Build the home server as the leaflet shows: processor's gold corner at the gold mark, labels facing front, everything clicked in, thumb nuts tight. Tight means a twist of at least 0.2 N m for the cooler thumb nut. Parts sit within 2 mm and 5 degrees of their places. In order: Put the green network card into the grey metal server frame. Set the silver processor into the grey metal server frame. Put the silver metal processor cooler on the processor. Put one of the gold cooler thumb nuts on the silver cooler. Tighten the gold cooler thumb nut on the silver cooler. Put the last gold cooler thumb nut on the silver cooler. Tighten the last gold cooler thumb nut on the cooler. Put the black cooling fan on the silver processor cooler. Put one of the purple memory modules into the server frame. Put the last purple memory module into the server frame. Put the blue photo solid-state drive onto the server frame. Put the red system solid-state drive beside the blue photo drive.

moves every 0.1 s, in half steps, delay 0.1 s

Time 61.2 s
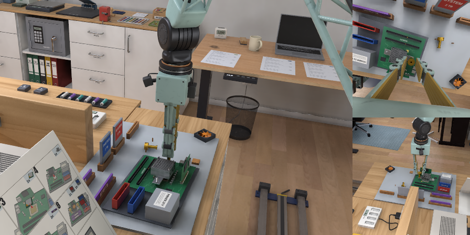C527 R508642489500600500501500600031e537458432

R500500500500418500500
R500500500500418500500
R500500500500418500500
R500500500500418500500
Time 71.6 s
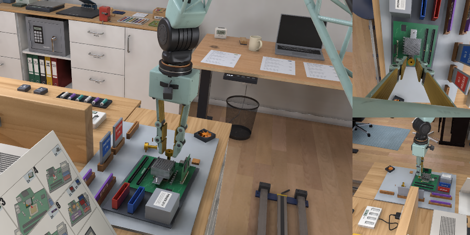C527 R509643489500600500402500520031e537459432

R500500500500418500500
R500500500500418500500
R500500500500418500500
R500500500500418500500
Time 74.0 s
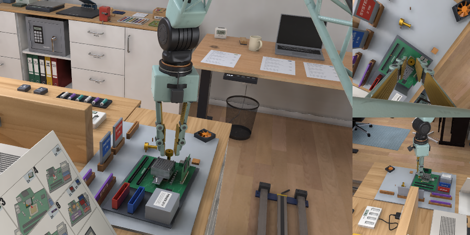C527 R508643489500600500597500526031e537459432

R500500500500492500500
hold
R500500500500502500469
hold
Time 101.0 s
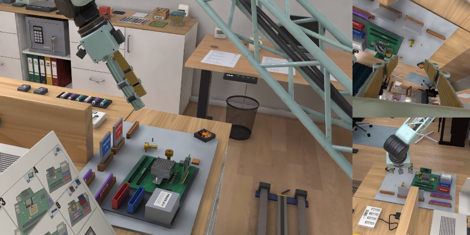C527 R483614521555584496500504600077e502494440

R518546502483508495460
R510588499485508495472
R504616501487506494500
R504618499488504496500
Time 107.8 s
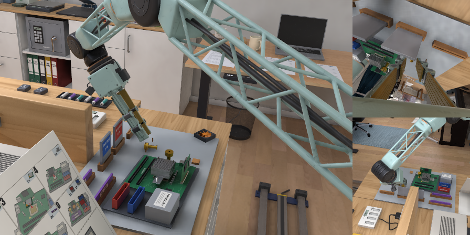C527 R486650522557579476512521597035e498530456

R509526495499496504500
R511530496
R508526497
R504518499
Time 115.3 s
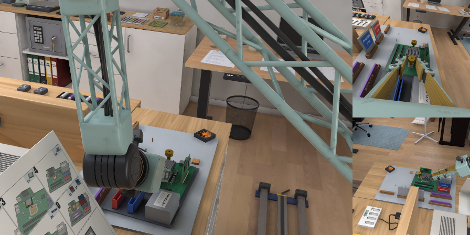C527 R499646460522559578596500473034e475479397

R500462500
R501446502
R503444508
R504458511495502491500
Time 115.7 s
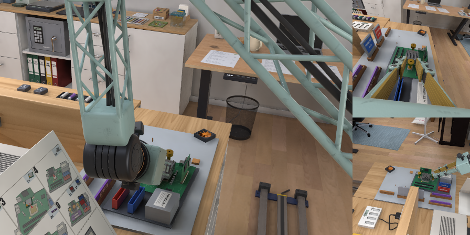C527 R499638460521559578596500473034e482469394

R503478508486504477500
R499496504478504467500
R501502502472504469500
R501500504468504475500
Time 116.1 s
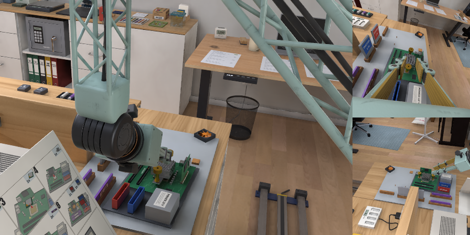C527 R500634461533563571594481473034e487464393

R501500504464502481500
R501504504461500486500
R501504504459498493500
R501502504459496497500
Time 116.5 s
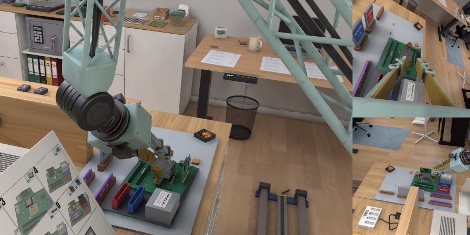C527 R501635462543573553590462479034e494459397

R501502504459494504500
R501504504460494508500
R502502506462492511500
R502504506463488515500
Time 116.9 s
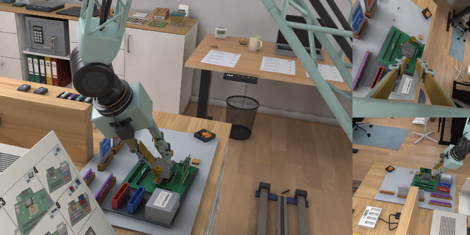C527 R500635462540586532591459494034e505455403

R503504508464486519500
R505506507467484522500
R503506508470482523500
R504506505474482524500
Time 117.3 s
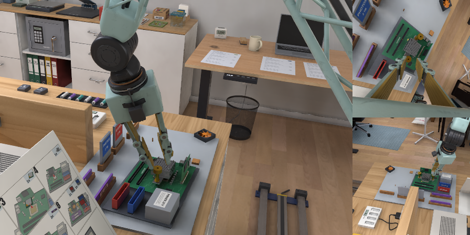C527 R501636464527595514595471513034e517452410

R502506506479482524500
R504506505483480525500
R504506505488478525500
R504506505490480525500
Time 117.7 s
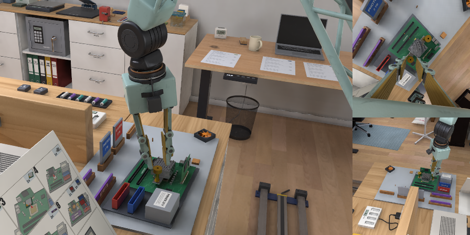C527 R500637465510599503595489530034e527450416

R503504503494486519500
R503502501
hold
hold
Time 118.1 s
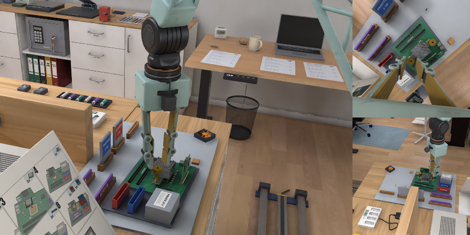C527 R501638466500600500593500538034e531449418

hold
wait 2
R501502497
hold
hold
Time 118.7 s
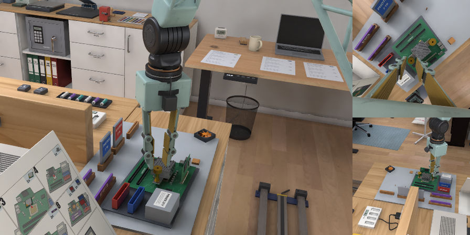C527 R501638465500600500593500538034e531449418

hold
R500508500
R500516500500498500500
R500522500
R500518500
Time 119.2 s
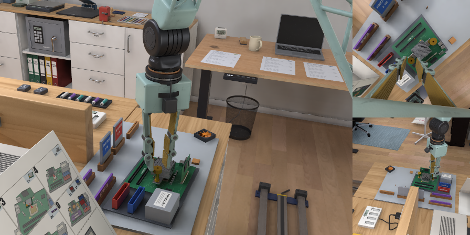C527 R501640465500600500592500538034e530451420

R500512500
hold
hold
R500500500500500500466
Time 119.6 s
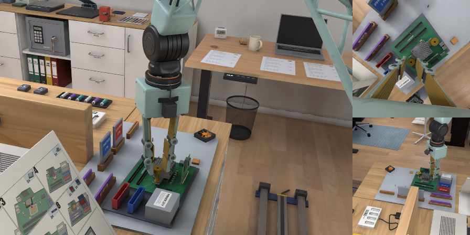C527 R501642465500600500592500538034e530452421

hold
hold
hold
hold
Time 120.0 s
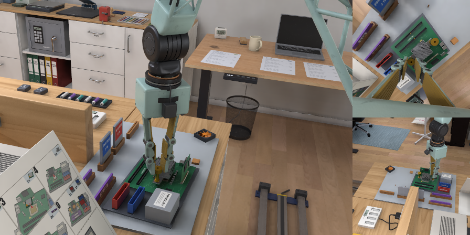C527 R501642465500600500592500538024e530452421

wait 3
R500500500500506500500
R500500500500534500500
R500500500500564500500
R500500500500580500500
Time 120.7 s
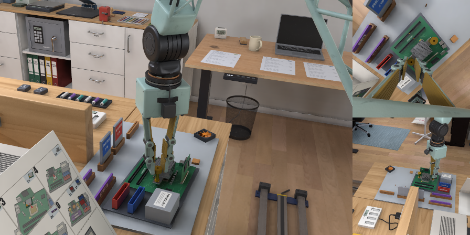C527 R501642465500600500597500523024e530452421

R500500500500582500500
R500500500500582500500
R500500500500582500500
R500500500498582501500
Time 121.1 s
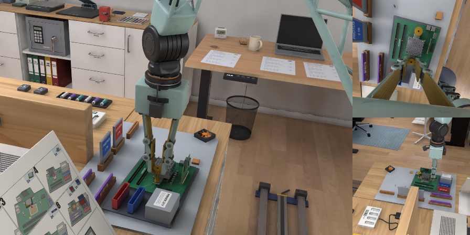C527 R501642465500600500593500463024e530452420

R500500500498582501500
R500500500500582500500
R500500500500582500500
R500500500500582500500
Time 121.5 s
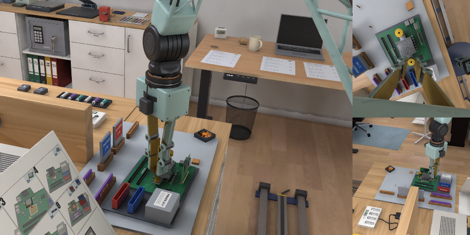C527 R501642465500600500555500417024e530452420

R500500500498582501500
R500500500500582500500
R500500500500582500500
R500500500500582500500
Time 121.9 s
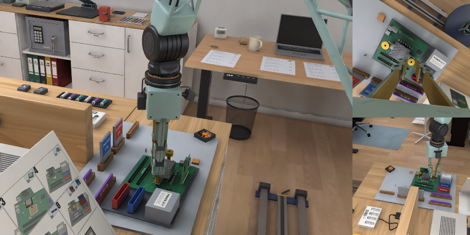C527 R501642465500600500498500400024e530452421

R500500500498582501500
R500500500500582500500
R500500500500582500500
R500500500500582500500
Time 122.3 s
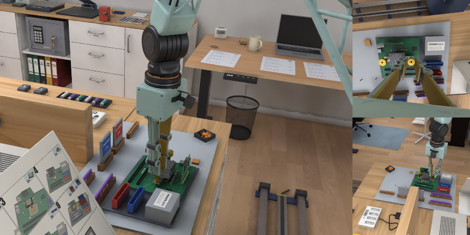C527 R501642465500600500441501419024e529452420

R500500500498582501500
R500500500500582500500
R500500500501582502500
R500500500501582502500
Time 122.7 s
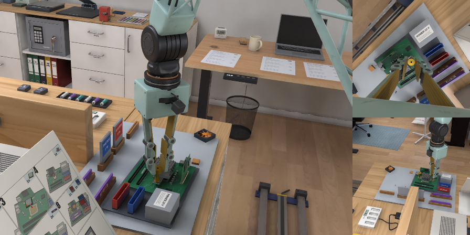C527 R501642466500600500405500467024e529452421

R500500500498582501500
R500500500498582501500
R500500500500582500500
R499500498500582500500
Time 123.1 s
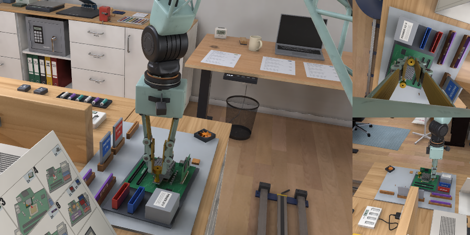C527 R501642466500600500404500527024e529453421

R499500498500582500500
R500500500501582502500
R500500500500582500500
R500500500500582500500
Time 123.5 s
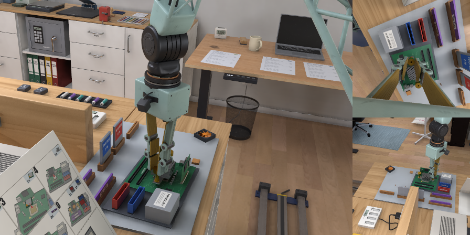C527 R501642465500600500437500577024e529453421

R500500500501582502500
R500500500501582502500
R500500500500582500500
R500500500499582498500
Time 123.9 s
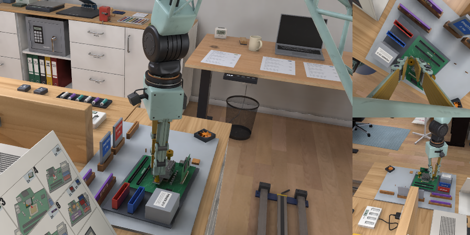C527 R501642465499600500492500600024e530452421

R500500500500582500500
R500500500501582502500
R500500500501582502500
R500500500499576498500
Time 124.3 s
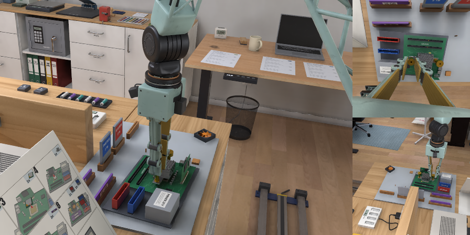C527 R501642465499600500551500586024e530452421

R500500500499548498500
R500500500500518500500
hold
hold
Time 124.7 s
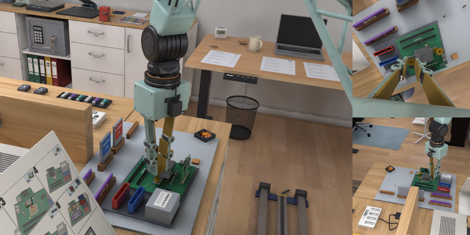C527 R501642465500600500573500568024e530452421

R500500500500500500510
R500500500500500500507
hold
hold
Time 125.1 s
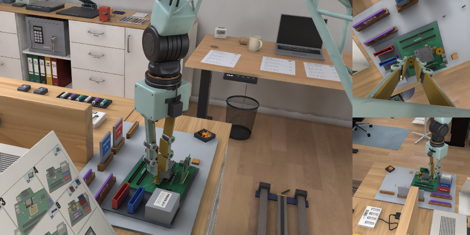C527 R501642465500600500573500568031e530452421

R500500500500494500500
R500500500500466500500
R500500500500436500500
R500500500500420500500
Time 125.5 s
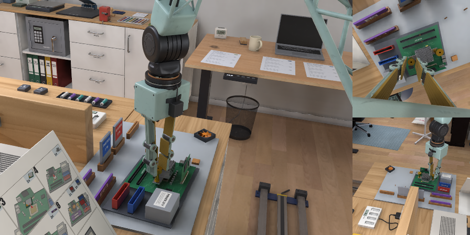C527 R501642465500600500561500579031e530452421

R500500500500418500500
R500500500500418500500
R500500500500418500500
R500500500500418500500
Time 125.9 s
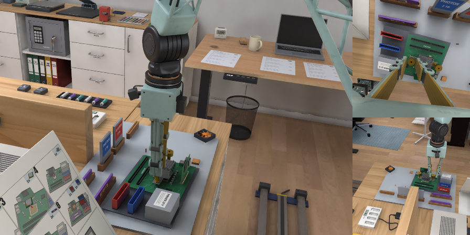C527 R501642465500600500505500600031e530452421

R500500500500416500500
R500500500500416500500
R500500500500418500500
R500500500500418500500
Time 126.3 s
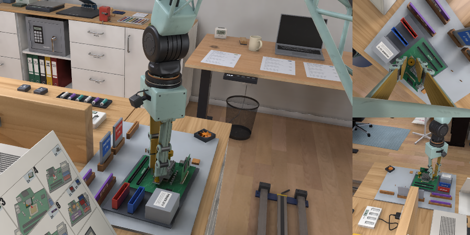C527 R501642465500600500447500585031e530452421

R500500500500418500500
R500500500500418500500
R500500500500418500500
R500500500500418500500
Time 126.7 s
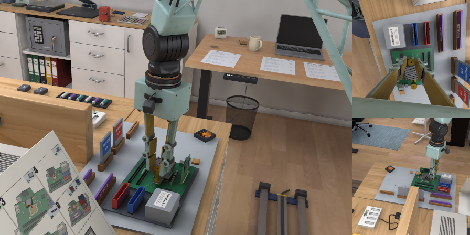C527 R501642465500600500408500539031e530452421

R500500500500418500500
R500500500500418500500
R500500500500418500500
R500500500502418499500
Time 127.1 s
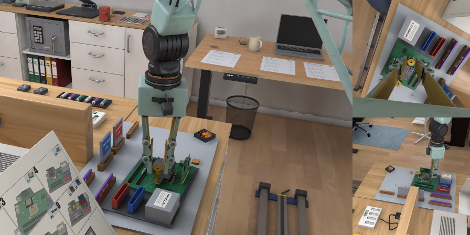C527 R501642465500600500402500479031e530452421

R500500500502418499500
R500500500500418500500
R500500500500418500500
R500500500500420500500
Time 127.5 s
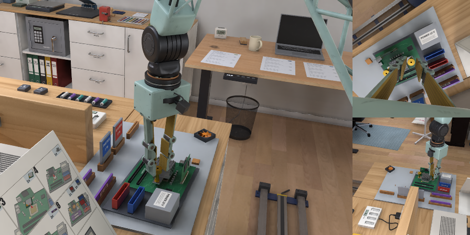C527 R501642466500600500432500427031e530452421

R499500498500418500500
R500500500500418500500
R500500500500418500500
R500500500500418500500
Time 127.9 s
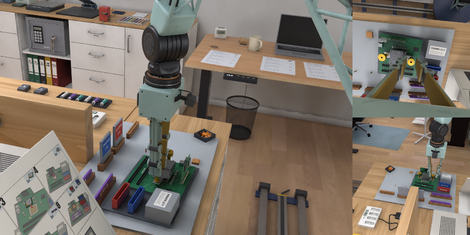C527 R501642465500600500486500401031e530452421

R500500500500418500500
R500500500500418500500
R500500500500418500500
R500500500500418500500
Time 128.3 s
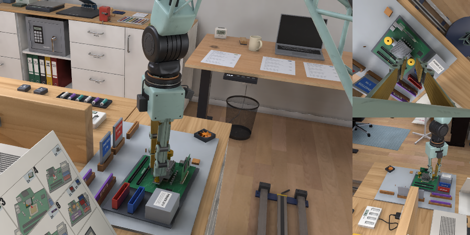C527 R501642465500600500545500411031e530452421

R500500500500418500500
R500500500500418500500
R500500500500418500500
R500500500500418500500
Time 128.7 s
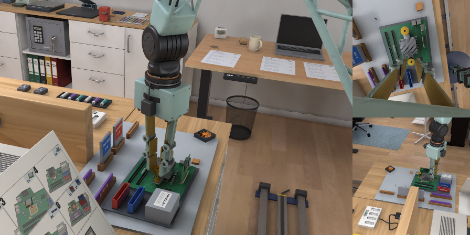C527 R501642465500600500588500452031e529452421

R500500500500418500500
R500500500500418500500
R500500500500418500500
R500500500500424500500
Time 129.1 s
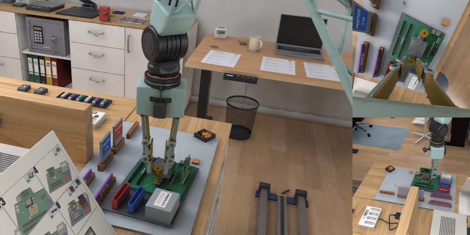C527 R501642465500600500599500511031e529452421

R500500500500452500500
hold
hold
R500500500500500500469
